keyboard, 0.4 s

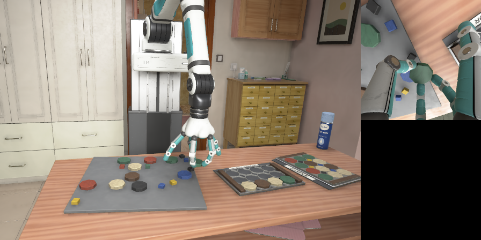R 66 352 818, 0 100 0, 32 0 -95, 42, tips 0 -28 147, 98 -32 141, 17 24 147, -18 24 147, -97 -32 141. Base. Camera 412, 1 26 97, 100 -4 0

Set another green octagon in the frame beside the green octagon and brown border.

> d96 f1 w5 x15 index -2 1 1
